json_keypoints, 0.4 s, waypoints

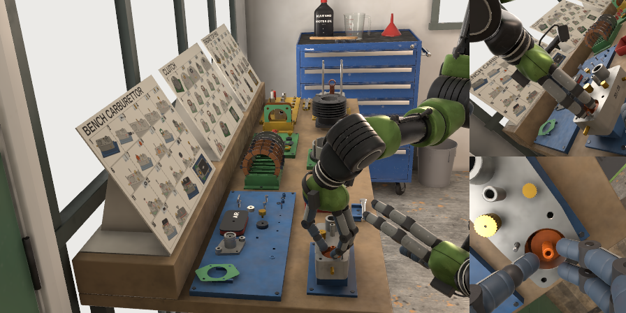R 462 26 75, -9 1 -100, -73 67 7, 15, tips 0 -16 145, 12 16 147, -12 16 146. L 380 137 163, 56 -83 6, -51 -40 -76, 126, tips 0 75 145, 12 -74 147, -12 -74 147. Base. Camera 622 869 608, 1 -93 -37, -100 1 -6
{"right": {"points": [473.2, 24.8, 194.7, 475.1, 14.1, 74.0, 449.7, 37.4, 76.4], "thumb": [0.0, -15.9, 145.1], "index": [11.5, 16.0, 146.6], "middle": [-11.5, 15.5, 146.3]}, "left": {"points": [313.2, 235.9, 156.0, 343.0, 107.5, 107.4, 417.2, 165.5, 219.0], "thumb": [0.0, 75.2, 145.4], "index": [11.5, -74.1, 146.5], "middle": [-11.5, -74.1, 146.5]}, "base": [0.0, 0.0, 0.000]}

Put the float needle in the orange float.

{"right": {"points": [477.0, 7.8, 226.2, 479.4, -2.6, 105.5, 454.5, 20.3, 107.8], "thumb": [0.0, -16.4, 145.2], "index": [11.5, 15.7, 146.9], "middle": [-11.5, 16.1, 146.3]}, "left": {"points": [313.5, 236.0, 156.9, 342.8, 107.9, 107.3, 417.6, 165.0, 219.0]}, "base": [-0.1, -0.5, -0.001]}
